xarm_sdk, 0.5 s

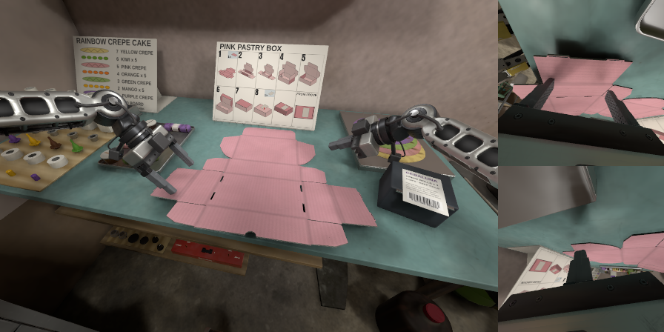R 645 -155 48, 37 66 -66, -93 27 -26, 0. L 437 256 47, 0 -57 -82, 100 0 0, 95. Base. Camera 122 15 389, 74 14 -66, 18 -98 0
right.set_servo_cartesian([645.4, -155.4, 47.5, -158.3, 45.1, -90.3])
right.set_gripper_position(0)
left.set_servo_cartesian([437.4, 256.3, 46.8, -179.9, 35.0, 90.0])
left.set_gripper_position(734)
base.move(0.0, 0.0, 0.0)

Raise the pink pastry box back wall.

right.set_servo_cartesian([645.2, -154.7, 47.5, -158.0, 44.9, -90.0])
left.set_servo_cartesian([432.1, 257.0, 6.3, -179.9, 35.0, 89.9])
